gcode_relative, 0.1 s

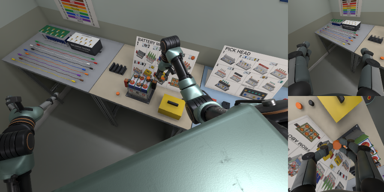R 532 -331 184, 0 1 -100, -14 99 1, 15, tips 0 -16 145, 12 17 146, -12 16 146. L 530 282 348, 93 5 -37, -5 -97 -25, 126, tips 0 75 145, 12 -74 147, -12 -74 147. Base. Camera 115 -27 800, 47 -20 -86, -39 -92 0

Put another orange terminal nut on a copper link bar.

T1 G91 G1 X15.8 Y18.9 Z3.5 A0.1 B0.1 C11.3 S0.2
T2 G91 G1 X0.0 Y0.4 Z-0.1
